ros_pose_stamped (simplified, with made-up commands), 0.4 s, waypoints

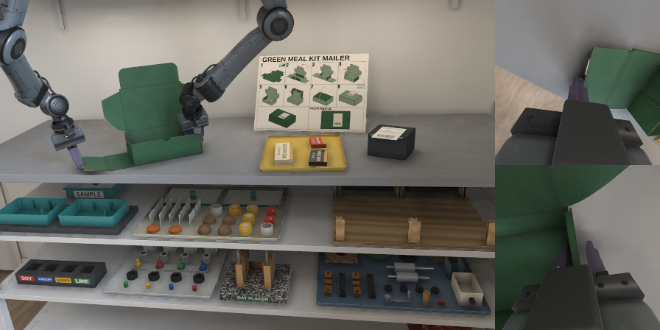R 348 -114 27, 49 -10 -86, 1 -99 12, 34. L 329 288 17, 0 -18 -98, 0 -98 18, 0. Base. Camera -1205 274 534, 87 -33 -36, -37 -93 -6
right_pose: {position: {x: 0.3484, y: -0.1137, z: 0.0266}, orientation: {x: 0.965, y: 0.018, z: 0.254, w: 0.057}}
right_gripper: {position: 0.0344}
left_pose: {position: {x: 0.3287, y: 0.2878, z: 0.0172}, orientation: {x: 0.996, y: 0.000, z: 0.002, w: 0.089}}
left_gripper: {position: 0.0000}
base: {forward: 0.0000, left: 0.0000, turn_left: 0.000}

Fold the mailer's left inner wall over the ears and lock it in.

right_pose: {position: {x: 0.3476, y: -0.1140, z: 0.0243}, orientation: {x: 0.964, y: 0.018, z: 0.258, w: 0.057}}
left_pose: {position: {x: 0.3270, y: 0.2800, z: 0.0395}, orientation: {x: 0.974, y: 0.000, z: 0.003, w: 0.228}}
left_gripper: {position: 0.0001}
base: {forward: 0.0001, left: 0.0000, turn_left: 0.000}
